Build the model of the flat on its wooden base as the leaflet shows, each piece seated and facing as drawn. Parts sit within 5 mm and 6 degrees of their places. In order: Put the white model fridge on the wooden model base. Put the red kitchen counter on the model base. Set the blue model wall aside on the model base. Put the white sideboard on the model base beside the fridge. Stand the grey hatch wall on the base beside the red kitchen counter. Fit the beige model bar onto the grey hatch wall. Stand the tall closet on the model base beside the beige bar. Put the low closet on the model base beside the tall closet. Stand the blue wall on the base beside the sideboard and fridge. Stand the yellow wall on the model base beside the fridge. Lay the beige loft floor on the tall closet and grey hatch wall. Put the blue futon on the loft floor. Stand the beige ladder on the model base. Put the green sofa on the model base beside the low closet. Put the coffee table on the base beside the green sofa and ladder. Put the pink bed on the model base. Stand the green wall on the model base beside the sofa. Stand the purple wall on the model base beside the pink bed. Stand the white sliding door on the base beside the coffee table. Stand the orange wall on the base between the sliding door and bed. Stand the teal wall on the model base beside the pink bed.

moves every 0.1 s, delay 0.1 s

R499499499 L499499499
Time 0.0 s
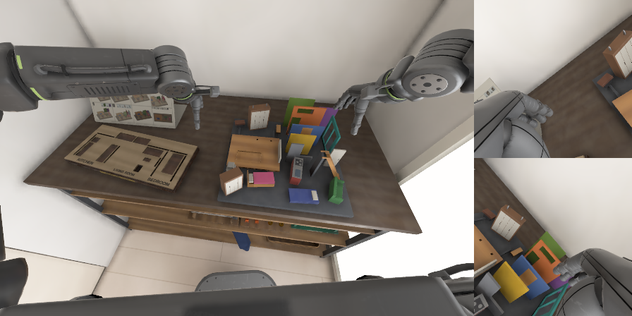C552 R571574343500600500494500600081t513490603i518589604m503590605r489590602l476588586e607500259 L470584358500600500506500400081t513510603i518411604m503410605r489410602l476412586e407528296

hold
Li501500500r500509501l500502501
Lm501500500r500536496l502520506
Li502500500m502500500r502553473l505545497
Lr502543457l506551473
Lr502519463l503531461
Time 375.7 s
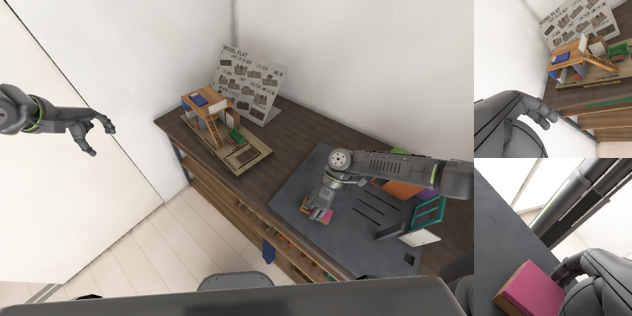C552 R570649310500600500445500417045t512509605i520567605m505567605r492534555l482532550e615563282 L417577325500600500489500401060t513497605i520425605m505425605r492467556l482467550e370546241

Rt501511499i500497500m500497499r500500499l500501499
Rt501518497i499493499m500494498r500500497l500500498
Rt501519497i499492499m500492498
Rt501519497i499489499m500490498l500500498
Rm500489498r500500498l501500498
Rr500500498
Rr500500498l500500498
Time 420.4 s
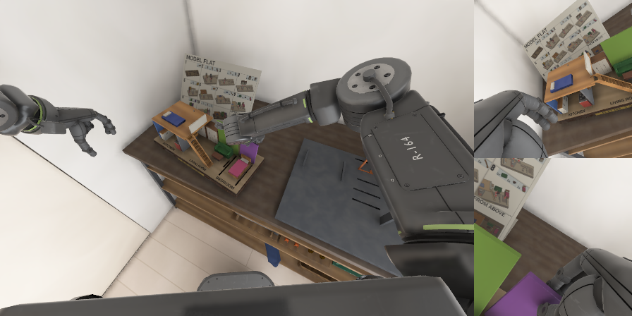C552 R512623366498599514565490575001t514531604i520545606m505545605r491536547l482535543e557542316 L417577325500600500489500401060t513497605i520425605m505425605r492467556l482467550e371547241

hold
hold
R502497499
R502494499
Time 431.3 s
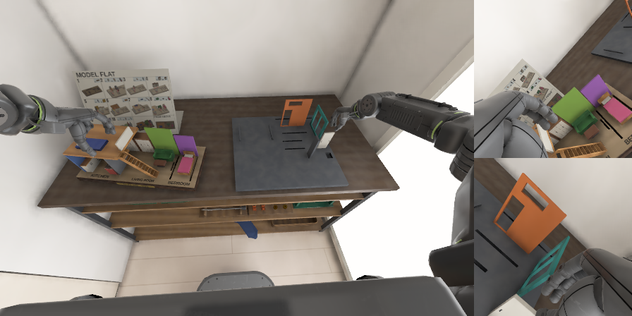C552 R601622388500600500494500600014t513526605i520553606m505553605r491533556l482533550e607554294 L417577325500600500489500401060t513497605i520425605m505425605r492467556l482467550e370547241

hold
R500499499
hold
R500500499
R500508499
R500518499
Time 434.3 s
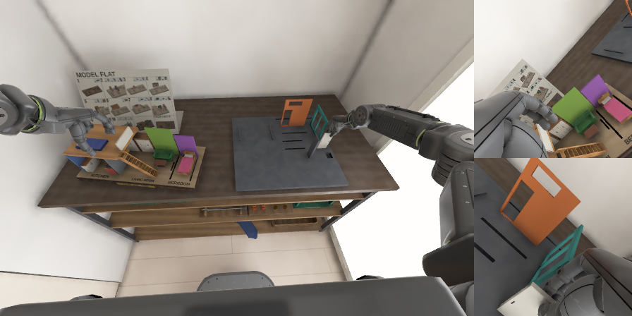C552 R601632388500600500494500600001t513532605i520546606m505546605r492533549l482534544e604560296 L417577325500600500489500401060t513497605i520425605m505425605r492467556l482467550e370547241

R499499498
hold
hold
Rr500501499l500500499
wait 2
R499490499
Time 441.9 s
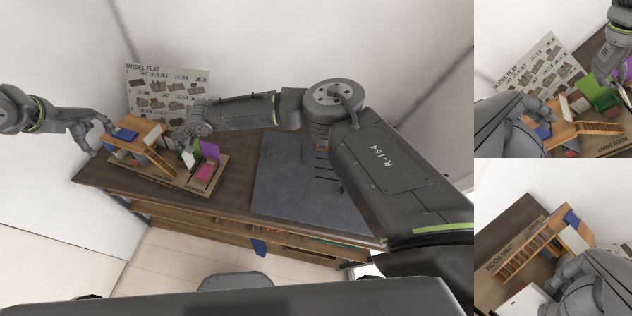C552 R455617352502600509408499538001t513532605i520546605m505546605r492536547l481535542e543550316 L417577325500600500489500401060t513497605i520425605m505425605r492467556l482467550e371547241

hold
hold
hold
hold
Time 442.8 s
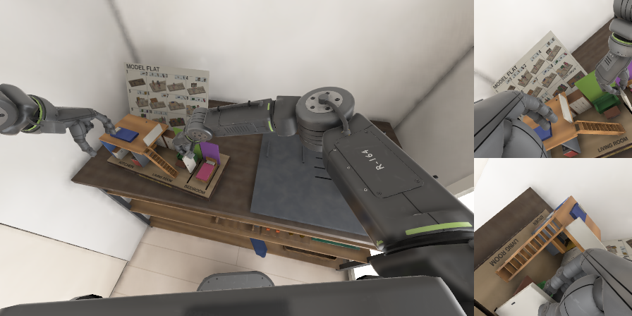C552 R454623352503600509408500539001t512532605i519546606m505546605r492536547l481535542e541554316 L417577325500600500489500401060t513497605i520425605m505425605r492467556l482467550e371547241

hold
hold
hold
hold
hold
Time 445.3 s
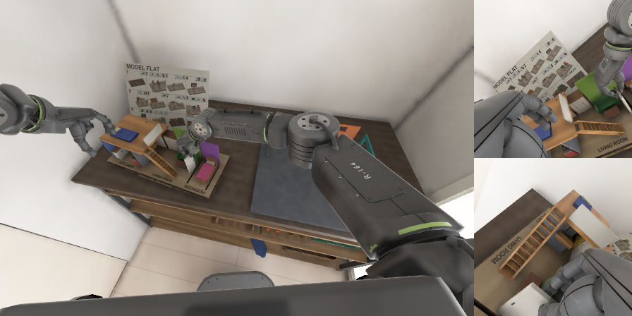C552 R454629356500600498407500537002t512532605i519546606m505546605r492536547l481535542e539565314 L417577325500600500489500401060t513497605i520425605m505425605r492467556l482467550e371547241

Rt500499500i500501500m500502500
Rt500499500i500505500m500503500
Rt500498500i500503500m500503500
Rt500494500i500506499m500505500r500500502l500499503
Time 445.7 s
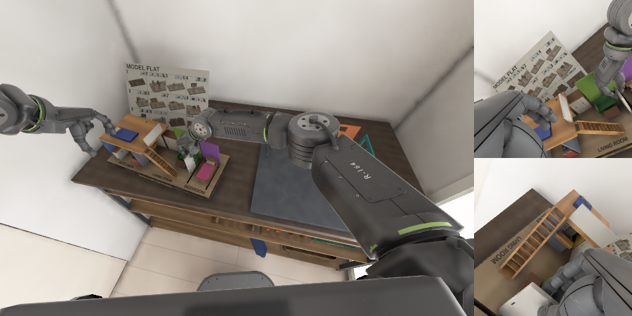C552 R454629356500600498407500537007t512529605i519549606m505549605r492536547l481535542e539565314 L417577325500600500489500401060t513497605i520425605m505425605r492467556l482467550e371547241

Rt500495499r500499503
Rt501497499r500498506l501499505
Rl501499502
R501494499l500500501
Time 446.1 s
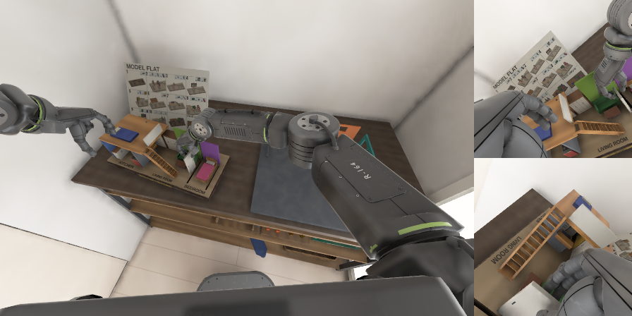C552 R454629355500600498407500537016t512525604i519554605m505553605r492534551l482534547e539565314 L417577325500600500489500401060t513497605i520425605m505425605r492467556l482467550e371547241

R501486498r500500502l500500501
R502473499l500500502
R504458499r500500502l501499503
R513448501500503500500t500499500m500501500l500500501
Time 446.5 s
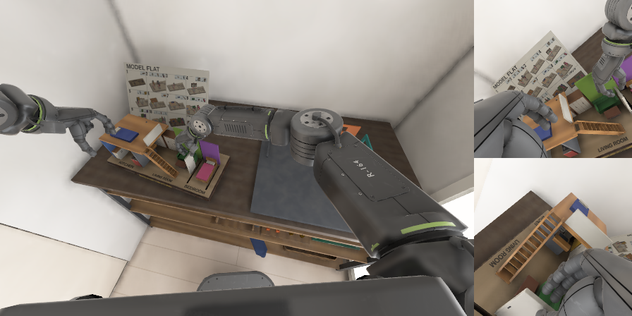C552 R454624355500600498407500537016t513525604i519554605m505553605r492534554l482533548e540564314 L417577325500600500489500401060t513497605i520425605m505425605r492467556l482467550e371547241

R526444503500506499500l500500501
R543450506500511499500
R557461508500514499500
R568475510499516499500
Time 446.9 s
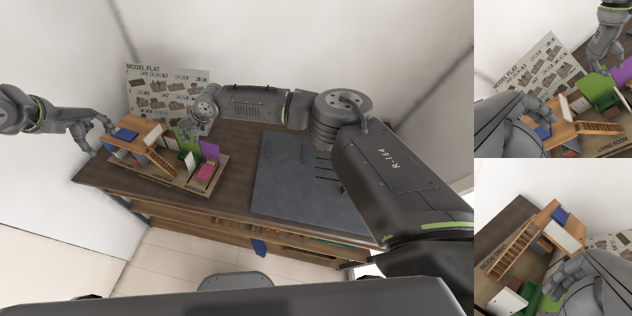C552 R462609357500600498410501544018t513524604i519554605m505554605r492534555l482533550e548554317 L417577325500600500489500401060t513497605i520425605m505425605r492467556l482467550e371547241

R573487510499517500500e560483494
R575494511499518499500
R576498511499519499500
R577500511499519499500
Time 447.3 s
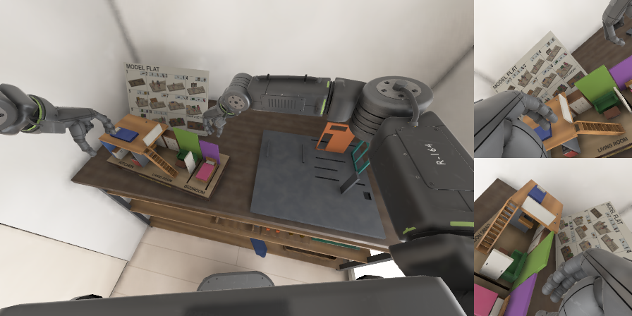C552 R483604361500600498420501559018t513524604i519554605m505554605r492534555l482533550e567548315 L417577325500600500489500401060t513497605i520425605m505425605r492467556l482467550e371547241

R577501511499519499500
R577501511499518499500e550496479
R577501512499518499500
R577500512499519499500
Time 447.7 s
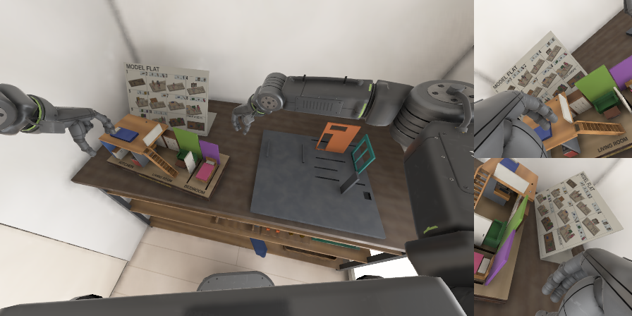C552 R506604364500600497433502574018t513524604i519554605m505554605r492534555l482533550e583547310 L417577325500600500489500401060t513497605i520425605m505425605r492467556l482467550e371547241

R577501511499519499500
R576500511500519499500
R576500511500518499500e534498474
R576500511500518499500
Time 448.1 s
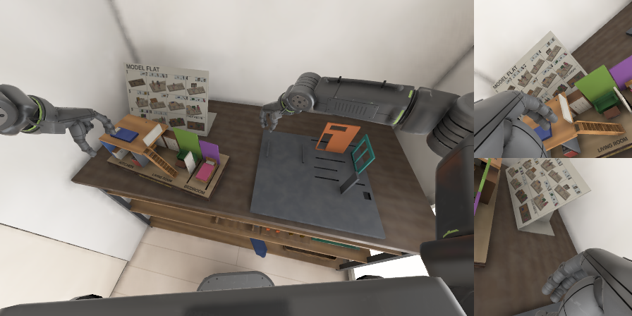C552 R530604368500600497449503586018t513524604i519554605m505554605r492534555l482533550e597547303 L417577325500600500489500401060t513497605i520425605m505425605r492467556l482467550e371547241

R576500512499519499500
R575500512499519499500
R575500512499519499500
R576501511500518499500e519501480
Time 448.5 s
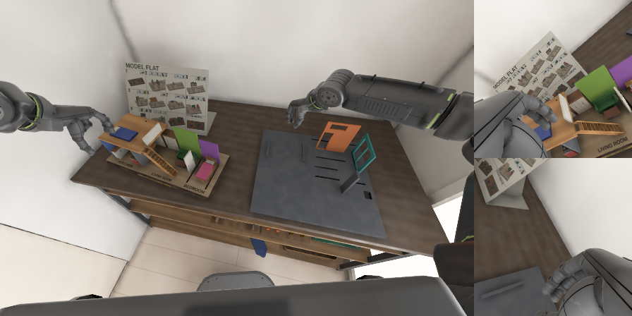C552 R553603373500600496467504594018t513524604i519554605m505554605r492534555l482533550e606546295 L417576325500600500489500401060t513497605i520425605m505425605r492467556l482467550e371547241

R576501511500518499500e515501484
R575500511500518499500e512499486
R575501511499519499500
R575500511499519499500
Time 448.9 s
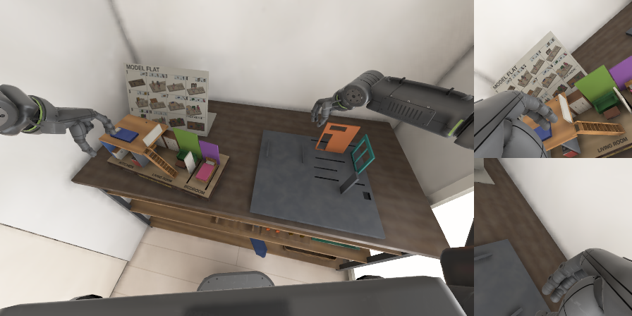C552 R576605377499600495486504599018t513524604i519554605m505554605r492534555l482533550e611547289 L417577325500600500489500401060t513497605i520425605m505425605r492467556l482467550e370547241

R575500511500519499500
R575500511500519499500
R574500511500518499500
R565504510500516499500
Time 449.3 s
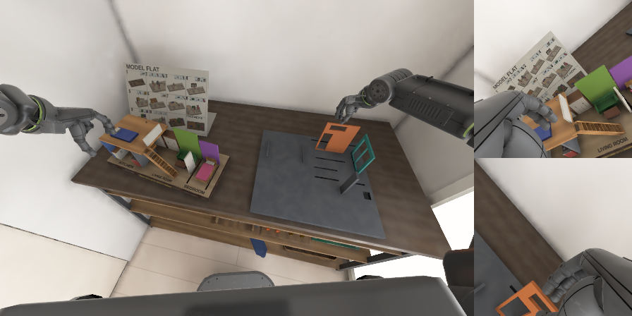C552 R599605380499600495506506600018t513524604i519554605m505554605r492534555l482533550e613548286 L417577325500600500489500401060t513497605i520425605m505425605r492467556l482467550e370547241

R549511507500512499500
R532514504500508499500e494505508
R517511502
hold
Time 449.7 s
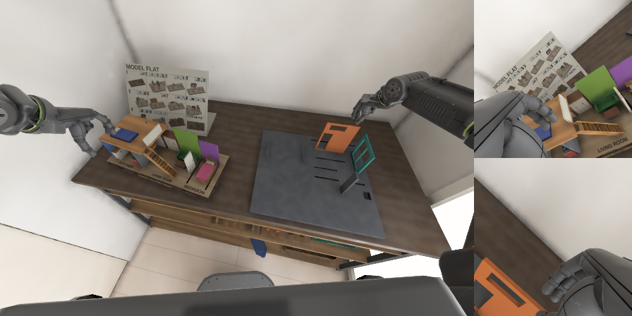C552 R614609383498600494519506598018t513524604i519554605m505554605r492534555l482533550e612551288 L416577325499600500489500401060t513497605i520425605m505425605r492467556l482467550e370547241

hold
hold
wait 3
R498499499
R497499499
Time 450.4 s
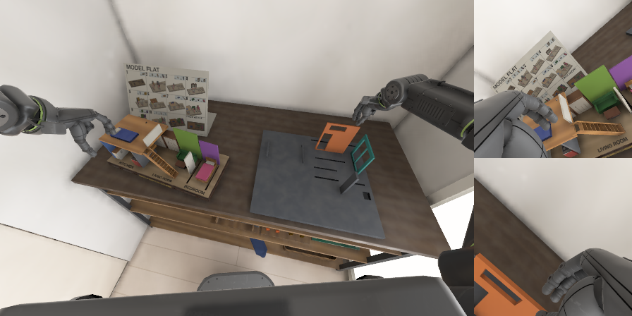C552 R616610383499600494520506598018t513524604i519554605m505554605r492534555l482533550e612551289 L416577325500600500489500401060t513497605i520425605m505425605r492467556l482467550e370547241

hold
hold
hold
hold
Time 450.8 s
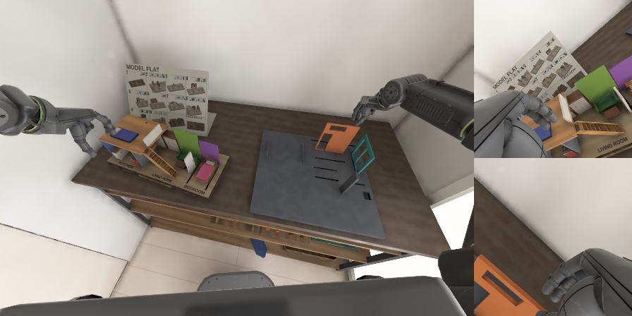C552 R615610383499600494520506598018t513524604i519554605m505554605r492534555l482533550e612551289 L417577325500600500489500401060t513497605i520425605m505425605r492467556l482467550e370547241

R501510501
R501520503499501501500
R501528503
R501529502
R500521500
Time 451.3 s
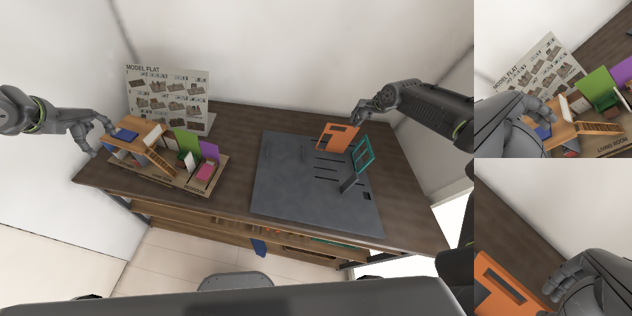C552 R615614384498600494520507598018t513524604i519554605m505554605r492534555l482533550e610553291 L417577325500600500489500401060t513497605i520425605m505425605r492467556l482467550e370547241

hold
hold
Rt500502500i500497500m500497500
Rt500504500i500495500m500495500
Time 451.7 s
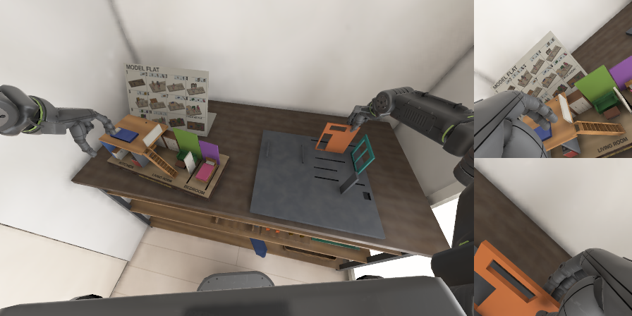C552 R615620384498600493521507598018t513524604i519554605m505554605r492534555l482533550e609556291 L417577325499600500489500401060t513497605i520425605m505425605r492467556l482467550e370547241

Rm500495500
Rt500503501i500495500m500495500
Rt500503501i500495500m500495500
Rt500504500i500495500m500495500
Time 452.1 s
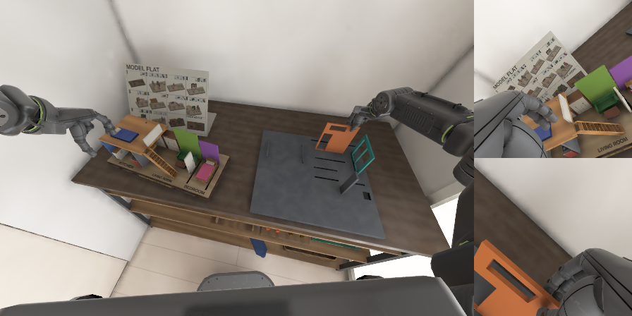C552 R615620384498600493521507598009t513528604i520549605m505549605r492534555l482533550e609556292 L417577325500600500489500401060t513497605i520425605m505425605r492467556l482467550e370547241

Rt500506500i500494500m500495500
Rt500507498i500497499m500497499
Rt502519492i498492496m500492495r500500498l500500499
Rt504530484i496486492m499487491l501500498
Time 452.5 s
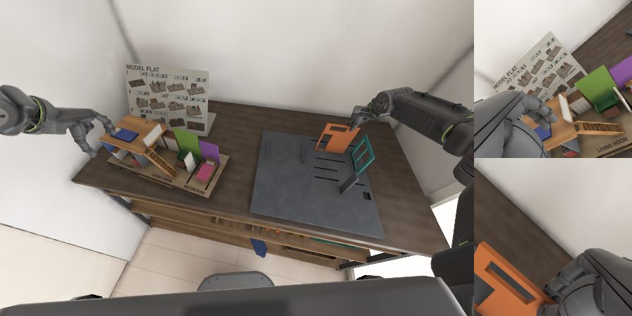C552 R615620384498600493521507598002t513530605i520544606m505545606r492534555l482533550e609556292 L417577325500600500489500401060t513497605i520425605m505425605r492467556l482467550e370547241

Rt504533482i496484491m499485490r500500497
Ri497483491m498484490l501500498
Rr500500498l500500498
Rr500500498l500500498
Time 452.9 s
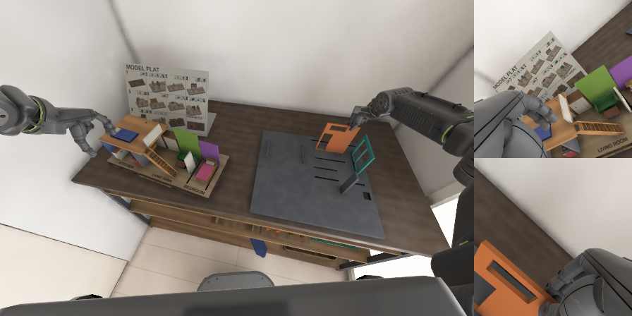C552 R615620384498600493521507598000t512532604i519545605m505545605r492534552l482533547e609556292 L417577325500600500489500401060t513497605i520425605m505425605r492467556l482467550e370547241

Rr500500498l500500498
hold
Rr500500498l500501498
R500498499
R500490499
R498480499r499501499l500501499
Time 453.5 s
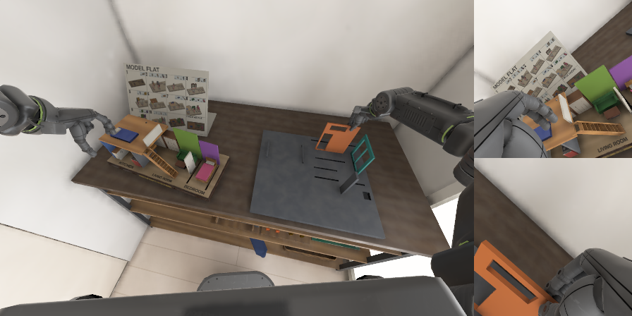C552 R615620384498600493521507598000t512532604i519545605m505545605r492533549l482534544e609556291 L417577325500600500489500401060t513497605i520425605m505425605r492467556l482467550e370547241

R492466499500498500500
R482457500500496499500
R465458501501492499500e501480500 Le500501501
R448464503501489499500r500501499e497482503
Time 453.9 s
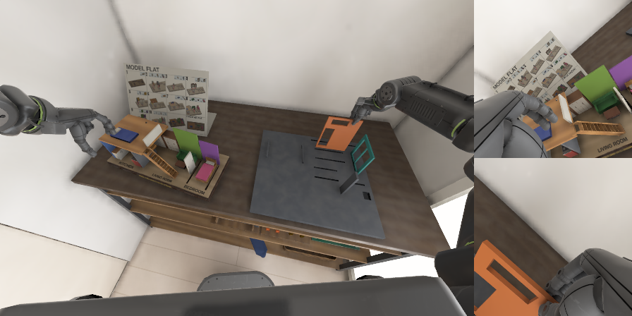C552 R612610384499600493518507598000t512532604i519545605m505544605r491534548l482535543e610552290 L416577325499600500489500401060t513497605i520425605m505425605r492467556l482467550e370547241

R436471504502487499500e494485506
R430474504502485499500e491487509
R428475504502485499500e487488514
R428475504502485500500e484488516
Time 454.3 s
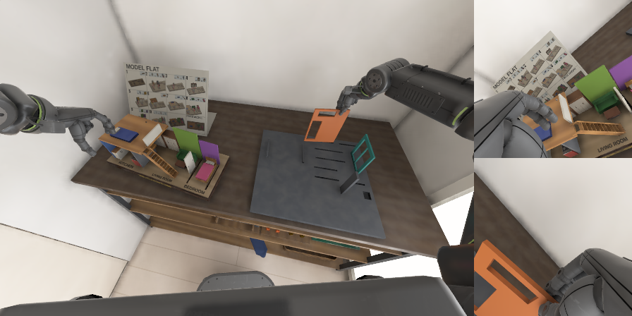C552 R594601386501600496505504600000t512532604i519545605m505544605r491535547l482535543e609547291 L417577325500600500489500401060t513497605i520425605m505425605r492467556l482467550e370547241

R427475504502484500500
R428476504502484500500
R428476504502484500500
R428476504502485500500
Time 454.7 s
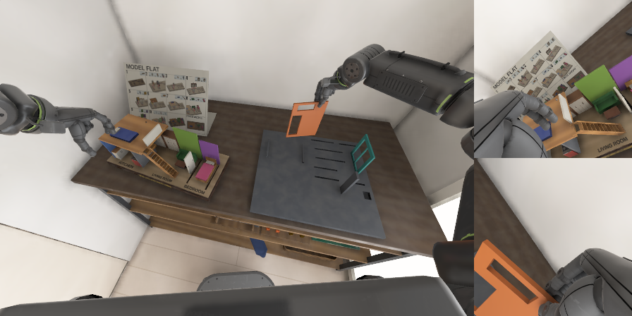C552 R571593388502600498488502599000t513532604i519545605m505544605r491535547l482535543e604543296 L417577325499600500489500401060t513497605i520425605m505425605r492467556l482467550e370547241

R428475504503485500500e470488522
R428476503503485500500
R428475504503485500500
R428476503502485500500
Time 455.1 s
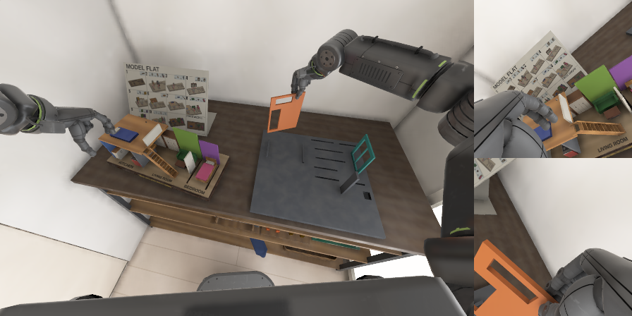C552 R549586390503600501472500596000t513532604i519545605m505544605r491535547l482535543e596540302 L417577325499600500489500401060t513497605i520425605m505425605r492467556l482467550e371547241

R428476504502485500500
R429476504503484500500e455493521
R429476504503484500500e452493519
R429476504503485500500e448492517
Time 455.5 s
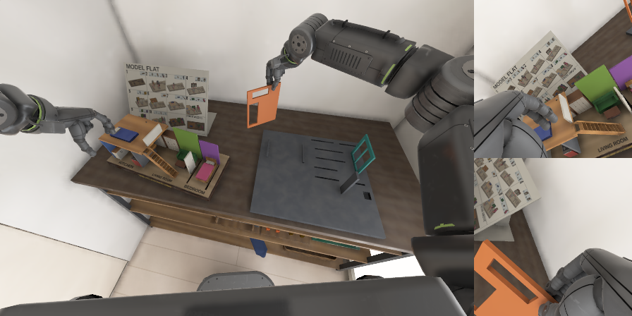C552 R527579392503600503457498590000t513532604i519545605m505544605r491535547l482535543e584538309 L417577325499600500489500401060t513497605i520425605m505425605r492467556l482467550e371547241

R430476503503485501500e446493515
R432476503503486501500
R441479503503487501500
R451483502503489500500
